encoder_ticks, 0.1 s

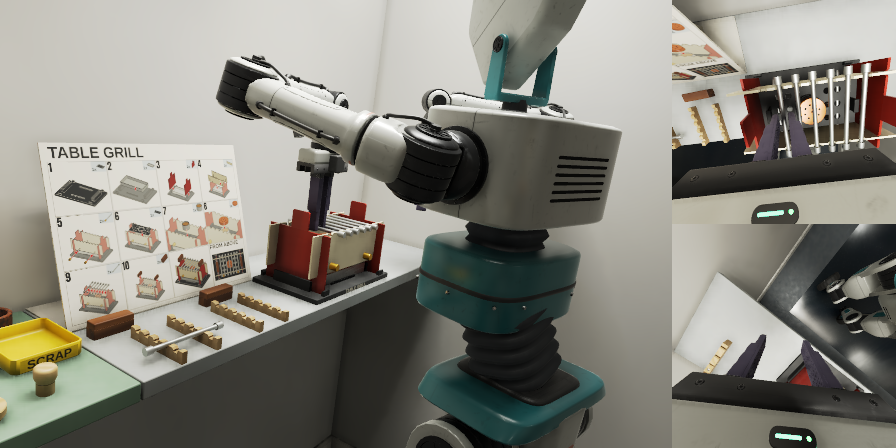R joints 114 51 -101 106 106 -94 8, 437 -239 183, 0 -1 -100, -71 70 -1, 66. L joints 106 27 -98 99 104 -87 -94, 447 92 143, 0 0 -100, 28 -96 0, 17. Torso joints 391. Base. Camera -435 818 397, 73 -65 -21, -64 -76 12
3342,2624,904,3249,3255,980,2145,66,3257,2358,928,3169,3230,1056,978,17,391,0,0,2048

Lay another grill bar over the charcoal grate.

3342,2624,904,3249,3255,980,2145,66,3261,2358,931,3167,3233,1051,977,22,391,0,0,2048
